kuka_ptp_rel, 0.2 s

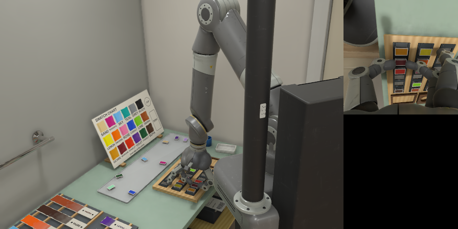R joints -20 35 3 138 9 1 -31, 391 151 28, 7 7 -99, 72 69 10, 22, tips 0 -24 157, 30 98 174, 0 22 160, -30 98 174. Torso joints 771. Base. Camera -659 500 843, 88 -23 -41, -28 -96 -6

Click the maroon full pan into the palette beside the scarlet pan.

PTP_REL {A1 -0.13, A2 -0.91, A3 -0.12, A4 0.27, A5 -0.18, A6 0.71, A7 -0.10}
GRIP(25.2)
SET_thumb({thumb_x 0.0, thumb_y -7.1, thumb_z 1.4})
SET_index({index_x 0.0, index_y 1.4, index_z -0.4})
SET_middle({middle_x 0.0, middle_y 10.2, middle_z 3.8})
SET_ring({ring_x 0.0, ring_y 1.4, ring_z -0.4})
